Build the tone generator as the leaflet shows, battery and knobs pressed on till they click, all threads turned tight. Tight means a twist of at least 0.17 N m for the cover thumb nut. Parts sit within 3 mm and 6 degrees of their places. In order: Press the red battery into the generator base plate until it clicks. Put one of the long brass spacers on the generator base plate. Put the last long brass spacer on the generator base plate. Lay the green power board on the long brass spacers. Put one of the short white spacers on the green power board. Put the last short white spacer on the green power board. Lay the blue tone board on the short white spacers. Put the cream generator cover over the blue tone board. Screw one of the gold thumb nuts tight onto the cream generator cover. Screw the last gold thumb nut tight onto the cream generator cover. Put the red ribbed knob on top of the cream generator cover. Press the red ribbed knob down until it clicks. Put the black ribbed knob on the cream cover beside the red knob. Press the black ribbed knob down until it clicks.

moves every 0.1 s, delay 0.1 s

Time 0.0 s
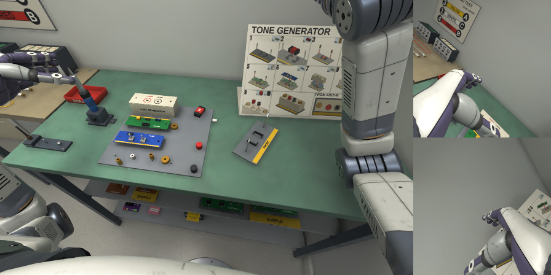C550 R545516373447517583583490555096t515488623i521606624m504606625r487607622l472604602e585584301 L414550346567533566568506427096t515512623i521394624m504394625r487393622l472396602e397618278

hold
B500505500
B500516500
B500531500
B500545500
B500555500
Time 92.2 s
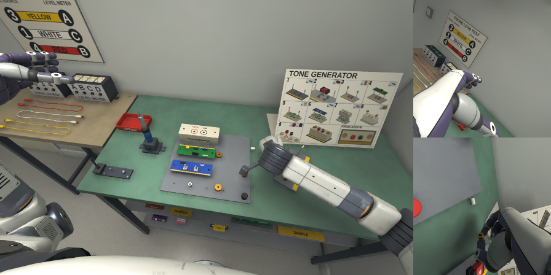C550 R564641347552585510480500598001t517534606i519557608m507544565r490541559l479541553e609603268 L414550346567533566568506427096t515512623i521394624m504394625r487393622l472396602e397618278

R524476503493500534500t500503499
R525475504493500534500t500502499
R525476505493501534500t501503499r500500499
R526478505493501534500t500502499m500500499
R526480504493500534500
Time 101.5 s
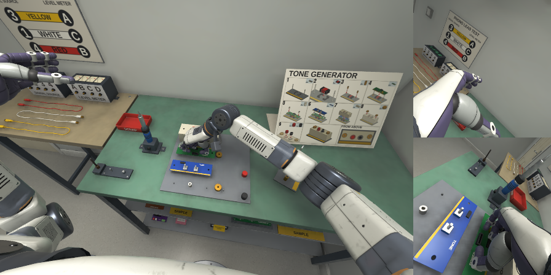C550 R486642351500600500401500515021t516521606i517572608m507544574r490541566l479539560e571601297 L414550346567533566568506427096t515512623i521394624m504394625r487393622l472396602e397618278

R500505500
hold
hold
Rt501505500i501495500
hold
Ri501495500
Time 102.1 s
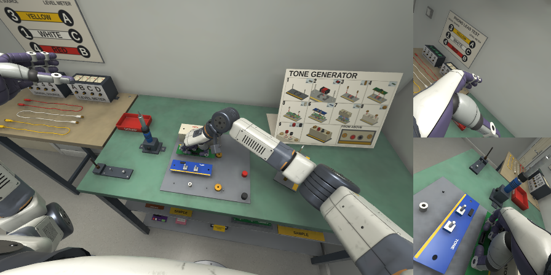C550 R486644351500600500401500515017t517524606i517569608m507544574r490541566l479539560e571602296 L414550346567533566568506427096t515512623i521394624m504394625r487393622l472396602e397618278

Rt500502500i500495500
Ri500495500
Rt500498500i500499500
Rt500501499i500498498m500500499l500500499
Rt500505498i501495497m500500497r500500497l500500497
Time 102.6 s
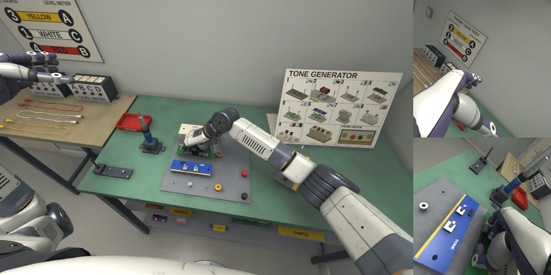C550 R486644351500600500401500515014t517525606i517564608m507544574r490541566l479539560e571602296 L414550346567533566568506427096t515512623i521394624m504394625r487393622l472396602e397618278

R500499500t500507498i501494497l501500497
R500496500m500500497r500500497
R500490500t501507498i502491497m500500497r500500497l501501497
R500481500m500500497e504490506
R501473500m500500497r500500497l500500498
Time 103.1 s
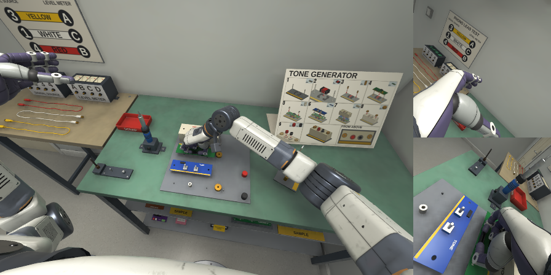C550 R486642351500600500401500515011t518528607i518564608m507544569r490541561l479540555e571601296 L414550346567533566568506427096t515512623i521394624m504394625r487393622l472396602e397618278

R507464499t500507497m500500497r500500497l500500498
R514458498500501500500
R522464497500509500500m500500497r500501498l500501498
R527474497499518500500
R532485497499525500500
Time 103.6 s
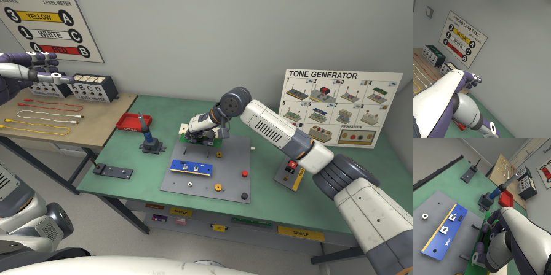C550 R493624350500600501403500524011t518528607i518564608m507544565r490541558l479540552e578594299 L414550346567533566568506427096t515512623i521394624m504394625r487393622l472396602e397618278

R537491497500530500500m500501498r499501499l500501499
R542497495500532500500
R546499494500532500500
R549500494500532500500r500501499
R550502495499533500500
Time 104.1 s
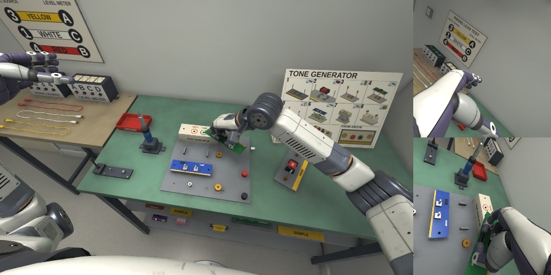C550 R514620348500600501429499570012t518528607i518564608m507545562r490542557l478542551e595596289 L414550346567533566568506427096t515512623i521394624m504394625r487393622l472396602e397618278

R549504495499533499500
R548505494500532499500
R548505494500532499500
R549506495500532500500
R549507495500532500500
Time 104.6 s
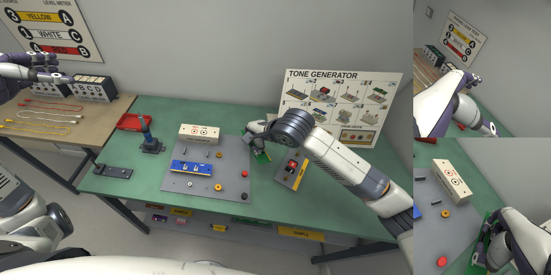C550 R540622345500600501480499598012t518528607i518564608m507545562r490543556l478542551e608599275 L414550346567533566568506427096t515512623i521394624m504394625r487393622l472396602e397618278

R550508495499532500500e514500481
R549509494499532499500e512499483
R548509495500532499500e509500484
R544509495500529499500e507501487
R538508496500525500500e505501490
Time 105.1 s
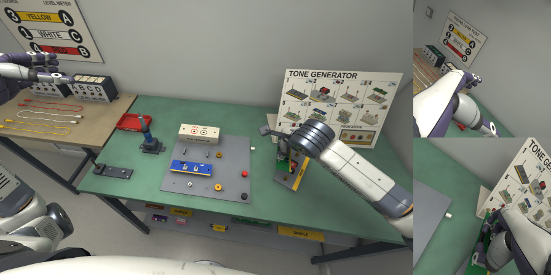C550 R565627342500600500537499593012t518528607i518564608m507545562r490543556l478542551e615600264 L414550346567533566568506427096t515512623i521394624m504394625r487393622l472396602e397618278

R529506497499519500500
R520504498500514499500
R510502499500507499500
hold
hold
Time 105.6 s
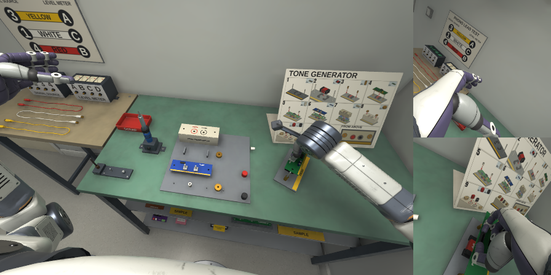C550 R576629341501600500559499580012t518528607i518564608m507545562r490543556l478542551e616600260 L414550346567533566568506427096t515512623i521394624m504394625r487393622l472396602e397618278

hold
R500500500498501498500
R501501500497501497500
hold
R500502500
R500504500
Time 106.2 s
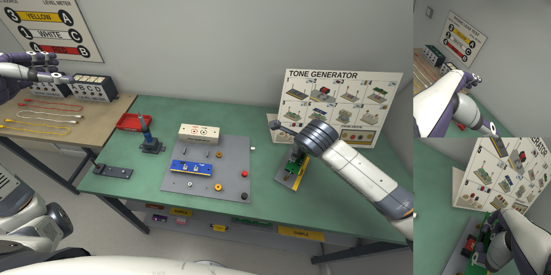C550 R577629341503600497560500580012t518528607i518564608m507545562r490543556l478542551e616600262 L414550346567533566568506427096t515512623i521394624m504394625r487393622l472396602e397618278

R500505500
R500506500
R500506500
R500504500
hold
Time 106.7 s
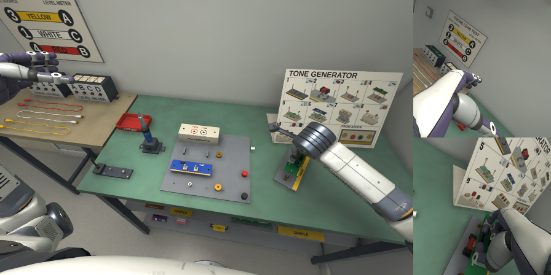C550 R577632341503600497560500580012t518528607i518564608m507545562r490543556l478542551e615601261 L414550346567533566568506427096t515512623i521394624m504394625r487393622l472396602e397618278

hold
R500504500
R500509500
R500514500
R500515500
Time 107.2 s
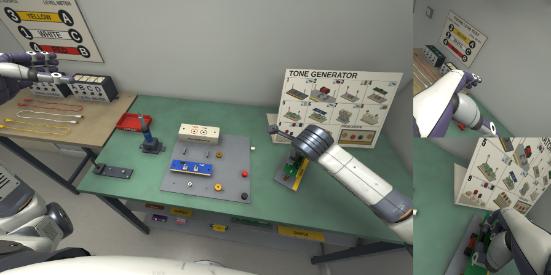C550 R577635341503600497560500580012t518528607i518564608m507545562r490543556l478542551e615601261 L414550346567533566568506427096t515512623i521394624m504394625r487393622l472396602e397618278

R500515500
R500514499
R500511500
R500507500
hold
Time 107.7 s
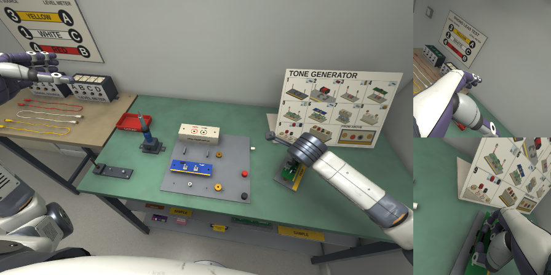C550 R577641341503600497560500580012t518528607i518564608m507545562r490543556l478542551e614604259 L414550346567533566568506427096t515512623i521394624m504394625r487393622l472396602e397618278

R499501500
hold
R500500500
hold
Rt500504498i500496498
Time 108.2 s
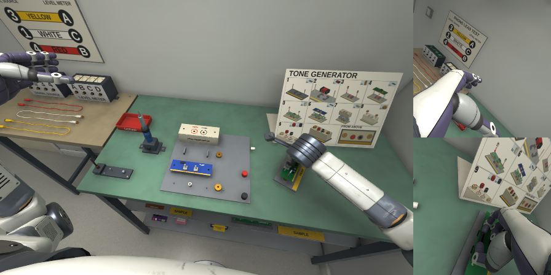C550 R577642341503600497560500580012t518528607i518564608m507545562r490543556l478542551e614604258 L414550346567533566568506427096t515512623i521394624m504394625r487393622l472396602e397618278

Rt499500500i500499500
Rt500498500i500502500
Rt500495500i500504500
Rt499493501i499507499m500499503r500499502l500499501
Rt499495500m500499507r500497503l500498504
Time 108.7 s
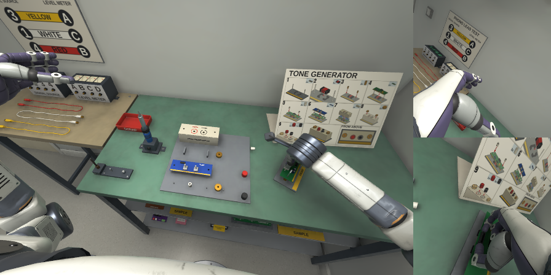C550 R577642341503600497560500580017t518524607i518568609m507545562r490543556l478542551e614604258 L414550346567533566568506427096t515512623i521394624m504394625r487393622l472396602e397618278

Rt499499499i499503499m500498507r500498506l500499503
Rt500501499m500500506r500499504l501499505
R500499500m499500505
R500497500r500500502l501499504
R498490501m500500502r500500502l500500502
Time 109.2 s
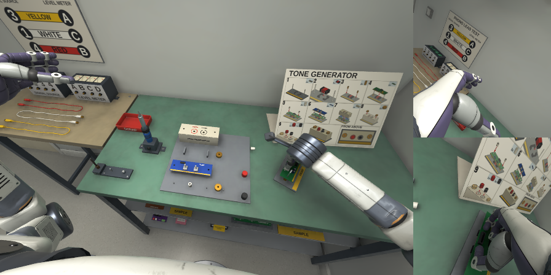C550 R577642341503600497560500580021t517522606i517572607m506543573r490540562l479539557e614604258 L414550346567533566568506427096t515512623i521394624m504394625r487393622l472396602e397618278

R495480503r500500502l500500502
R488476508498497496500r500500502e494493522
R479479515493490488500m500500501r500500502
R470485522490484481500
R461490527488481478500
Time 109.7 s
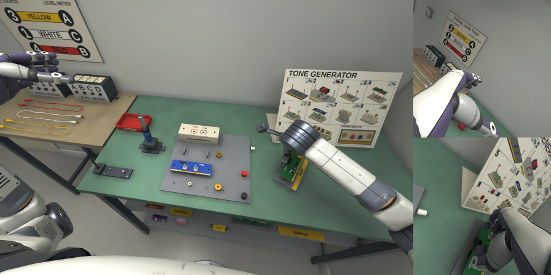C550 R571632345514599492552499585020t517522606i517572607m506543574r490540565l478539560e611601268 L414550346567533566568507427096t515512623i521394624m504394625r487393622l472396602e397618278

R457495529489479476500
R456499528491479474500
R462504523493482476500
R470508518495485481500e468490525
R481513512497490488500
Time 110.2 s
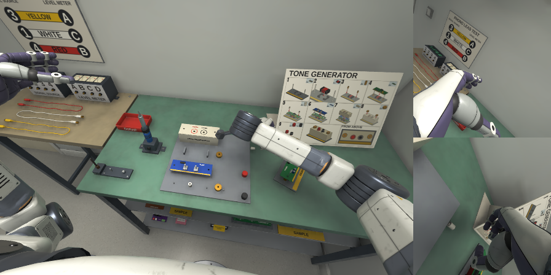C550 R552631358557581489520500598020t517522606i517572607m506543574r490540566l479539560e590596292 L414550346567533566569506427096t515512623i521394624m504394625r487393622l472396602e397618278

R490517507499495495500
R496515503
R499508501
hold
hold
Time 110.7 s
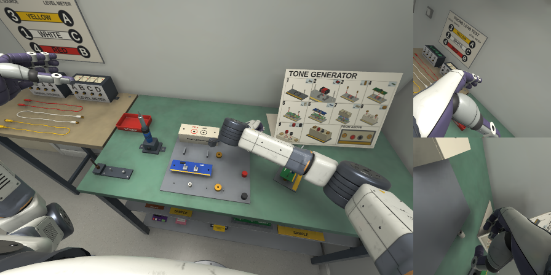C550 R548637361564576491514500599020t517522606i517572607m506543574r490540566l479539560e583597295 L414550346567533566568506427096t515512623i521394624m504394625r487393622l472396602e397618278

hold
R500505500t500505500i500495500
R500511500
R500518500i500495500
R500521500i500497500
R500521500t500501500
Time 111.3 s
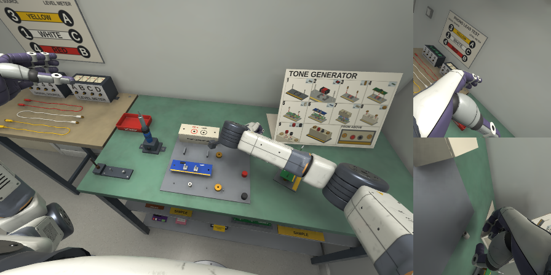C550 R548641361564577491513500599014t517526606i517567608m506543574r490540566l479539560e583598294 L414550346567533566568506427096t515512623i521394624m504394625r487393622l472396602e397618278

R500518500t500498500i500499500
R500514500t501501499i501496499m500500498r500500499l500500499
R500510500t500501500i500499500m500501500r500501500
R500505500t500504499i500497499m500500499r500500499l500500499
Rt500501500i499502500m500500501r500500501l501500500
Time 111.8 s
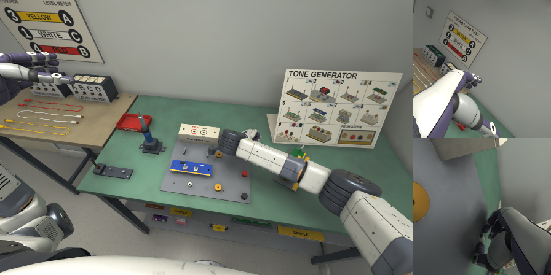C550 R548649361564577491513500599011t517528606i518564607m506543573r490540565l478539559e581602292 L414550346567533566568506427096t515512623i521394624m504394625r487393622l472396602e397618278

Ri500502501
Ri499503501
Rt501499501
Rt500504501i500496501
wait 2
Rt501503500i501495500
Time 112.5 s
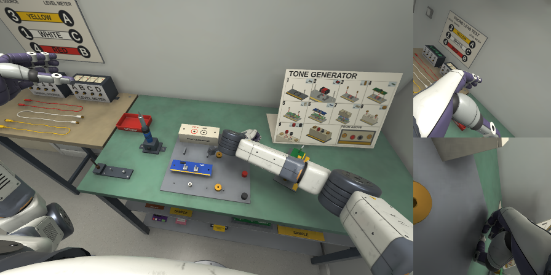C550 R548649361564577492513500599006t517532607i518563608m506543574r490540566l479539559e581602293 L414550346567533566568506427096t515512623i521394624m504394625r487393622l472396602e397618278

Ri501495500
Rt501498500i501495500
Ri500499500
Rt500501499i500499499m500500499r500500499
Rt501505498i501496498m500500497r500500497l500500498
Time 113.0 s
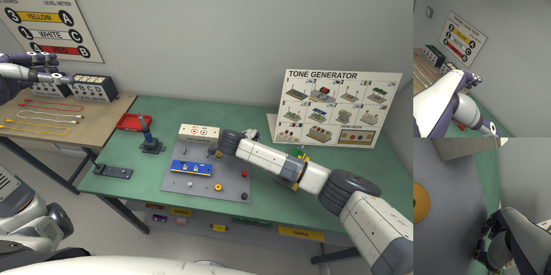C550 R548649361564577492514500599003t517532606i519558608m506543574r490540566l479539559e581602293 L414550346567533566568506427096t515512623i521394624m504394625r487393622l472396602e397618278

Rt501507497i501494497
R500499500t501505498m500500497r500500497l501500497
R500495500m500500497r500500497
R504488499i500495498m500500497r500500497l501500498
R511481497500500501500t500502499i501497499m500500497r500500497l500500498e515490501
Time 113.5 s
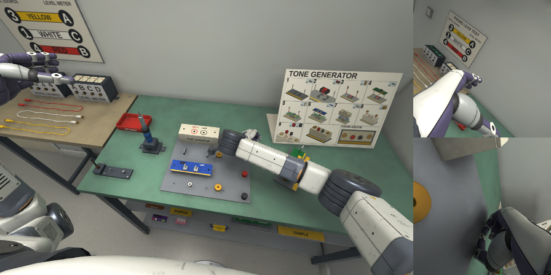C550 R548649361564577491513500599001t518534606i519557607m506543570r490540562l479539556e581601292 L414550346567533566568506427096t515512623i521394624m504394625r487393622l472396602e397618278

R516479496500498508500i501498499m500500497l500500498
R518482496500494519500m500501498r500501499l500501499
R522484495500491528500i500498499
R527482493500490532500r499502500l500501500
R531481492500490534500i500497499r499501499
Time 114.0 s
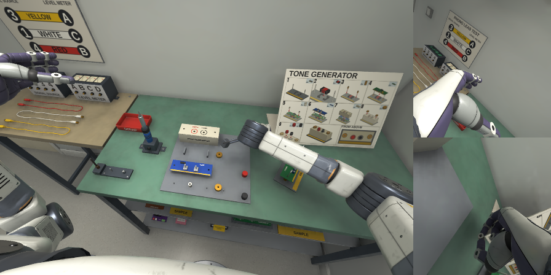C550 R555640359545589495506502600001t518534606i519557607m507544566r490540559l479540554e598598285 L414550346567533566568506427096t515512623i521394624m504394625r487393622l472396602e397618278

R533481492500490534500t500503499i501496498m500500499l500501499
R534482493499490534500m500500498r500501498l500501498
R533484494496491533500t500504498i501495497r500501498
R534486495494491533500t500505497m500501498r500501498
R533487495493491533500l500500499
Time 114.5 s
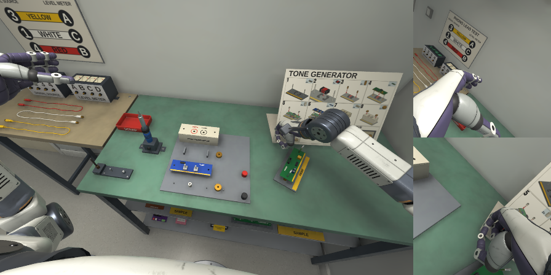C550 R569631355488599496487502599001t518534606i519557607m507544564r490542557l478542552e621590263 L414550346567533566568506427096t515512623i521394624m504394625r487393622l472396602e397618278

R532489496492491532500t500506498i501494497r500501499
R529493496492491533500
R523496497493491530500
R520500497494492526500
R515504497496494517500
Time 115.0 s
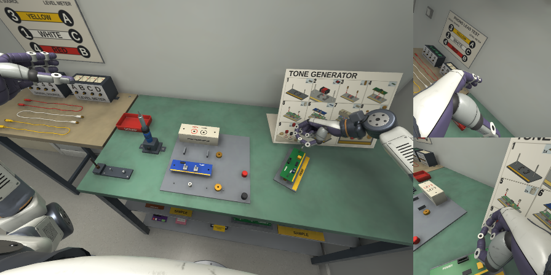C550 R583625352439576479470502595002t517535606i519557608m507545563r490543556l478542551e623591259 L414550346567533566568506427096t515512623i521394624m504394625r487393622l472396602e397618278

R511511497498497508500t501505498
R506512498t500504498i500495498
Rt500502499i500497499
Rm500499502r500499501l501500501
Rr500499502l501499502
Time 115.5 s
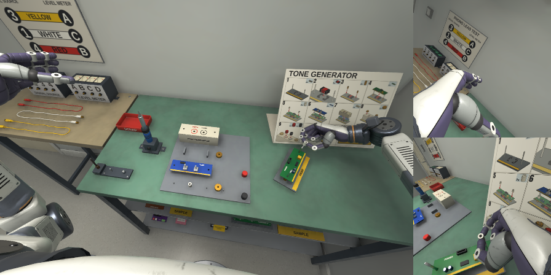C550 R588629351429565473464500593002t517534606i518557608m507545563r490543556l478542551e619594262 L414550346567533566568506427096t515512623i521394624m504394625r487393622l472396602e397618278

Rm500499503r500499502
hold
R500502501
R500504502
R499506502
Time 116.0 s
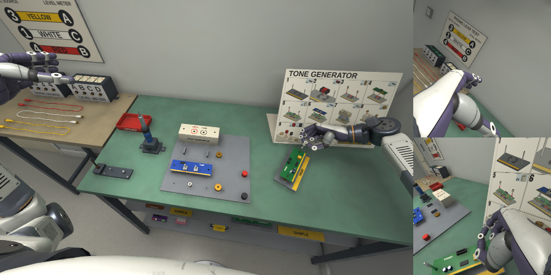C550 R588629351429565473464500593001t517534606i519557608m507544566r490542558l479541553e619594262 L414550346567533566568506427096t515512623i521394624m504394625r487393622l472396602e397618278

R499506501
R500507500
R500507499r500500501l500500501
R500505500
hold
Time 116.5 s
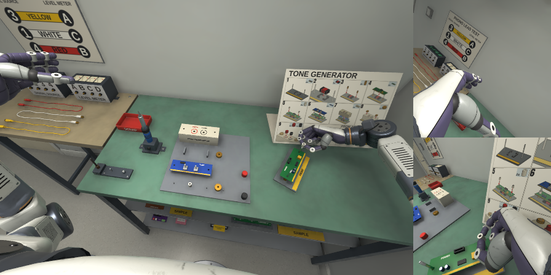C550 R588632352429565473464500593001t517534606i519557608m507544566r490542559l478541554e618595263 L414550346567533566568506427096t515512623i521394624m504394625r487393622l472396602e397618278

hold
hold
R499504500
R499508500
R499513500
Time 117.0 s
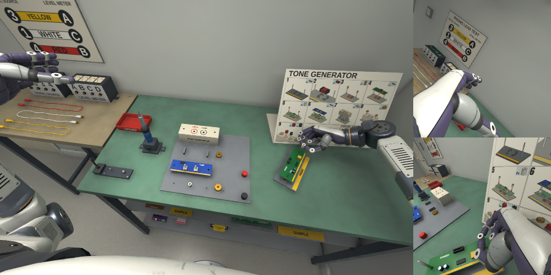C550 R588633352429565473464500593001t517534606i519557608m507544566r490542559l478541554e618595263 L414550346567533566568506427096t515512623i521394624m504394625r487393622l472396602e397618278

R499516500t501503499i501496498r500500499l500500499
R499516500t501504498m500500499
R499515500t501505498i501495497m500501498r500501498l500501498
R499511500i501494497m500501497r500501498e498500502
R499508500t501506498
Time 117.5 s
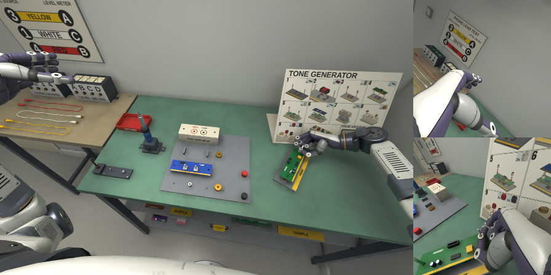C550 R588641352429565473464500593001t517534606i519556607m507545565r490542558l478541552e616598265 L414550346567533566568506427096t515512623i521394624m504394625r487393622l472396602e397618278

Rr500501498l500500499
Rt501504499i500496498m500500499
Rt501505498i500495498
Rt501506498
Rt501506497i501494497
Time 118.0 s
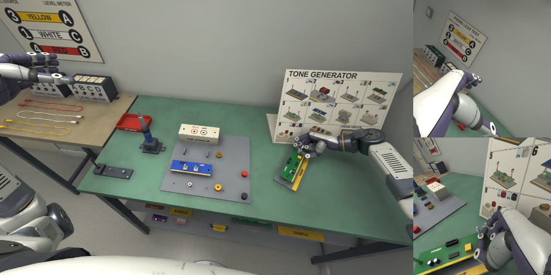C550 R588642352429565473464500593002t518534606i519556608m507545563r490543556l478541551e615598265 L414550346567533566568506427096t515512623i521394624m504394625r487393622l472396602e397618278

hold
Rt500503499i500497499
Rt500500501i500499500
Rt500498500i500502500
Rt500495501i499504500
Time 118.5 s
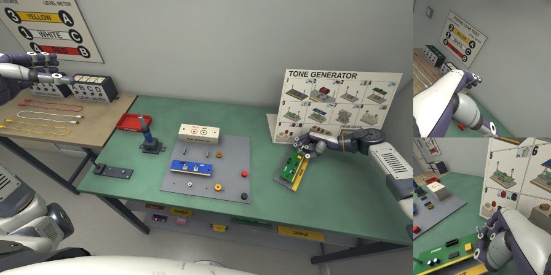C550 R588642352429565473464500593002t518533607i518557608m507545563r490543556l478541551e615598265 L414550346567533566568506427096t515512623i521394624m504394625r487393622l472396602e397618278

Rt500493501i499509500m500499503r500499502l500500501
Rt500493501m500499507r500496504l501498503
Rt499496499i499506500m500498507r500499505l501498505
Rt499498499i499504500m500500506r500499503l501499503
R501499500t500501499i500502500m500500505r500500506l501500505
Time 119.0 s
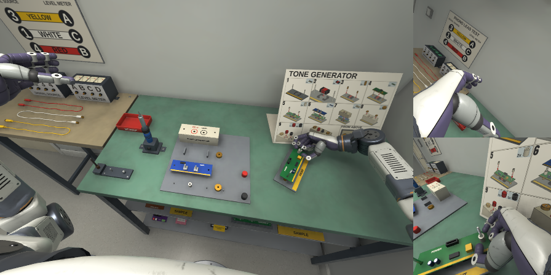C550 R588642352429565472464500593014t518525607i517566607m507543570r490541560l478539555e616598265 L414550346567533566568506427096t515512623i521394624m504394625r487393622l472396602e397618278

R500497500t500503499i501497499
R500493500t500505499i501495499m500500498r499500500l500501500
R500489500i501495499r500500497l500500497
R501484500t500500501i499501501m500500502r500500502l500499501
R500478500t500499501r500500502
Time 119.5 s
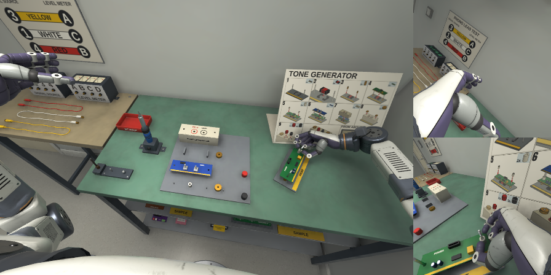C550 R588639351429565473464500593008t517530605i518562607m507543571r490540562l479540556e616597264 L414550346567533566568506427096t515512623i521394624m504394625r487393622l472396602e397618278

R500477500r500500502l500500502
R500479500r500500501l500500501
R500486500
R500493500
hold
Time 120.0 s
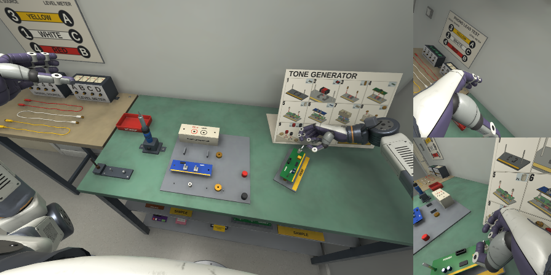C550 R588629351429565473464500593011t517529606i517565608m507543575r490540566l478539559e619594263 L414550346567533566568506427096t515512623i521394624m504394625r487393622l472396602e397618278

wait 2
Rt500499501i500501502
Rt501493509i498509511
Rt501481517i497524517
Rt499470516i498532513
Rt499469507i500525504
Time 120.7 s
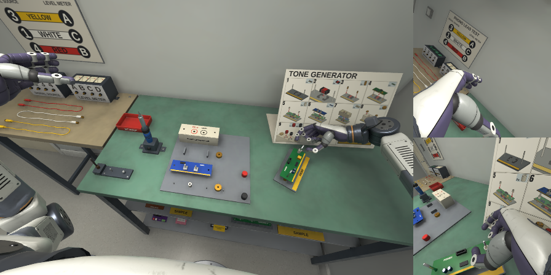C550 R588629351429565473464500593034t518515621i514585624m507543575r490540566l478539559e619594263 L414550346567533566568506427096t515512623i521394624m504394625r487393622l472396602e397618278

Rt498480500
Rt498491498i501506498
Rt498496499
hold
R497497499t500511501i500488501
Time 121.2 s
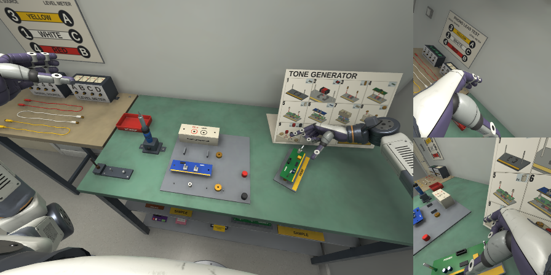C550 R588629351429565473464500593070t515489623i515603625m507543575r490540566l478539559e619594263 L414550346567533566568506427096t515512623i521394624m504394625r487393622l472396602e397618278

R490492497t500516501
R480489493500501500500t500514501i500489500
R468489489500504499500t500511500i500491500
R458490485500505499500t500513500i500489500e512498475
R451491482501506499500t500512500i500489500
